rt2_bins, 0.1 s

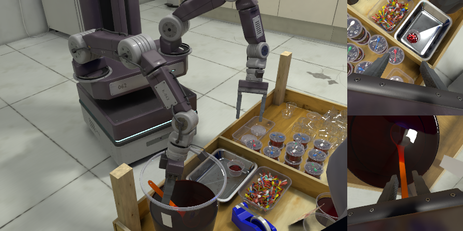R 535 -171 141, 5 -33 -94, 82 -53 23, 36. L 426 291 203, 29 -34 -89, -77 -64 0, 77. Camera 1148 -514 903, -71 44 -55, 55 84 -3

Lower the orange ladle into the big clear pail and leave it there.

0 128 130 140 128 128 128 171 128 128 128 128 128 128 77
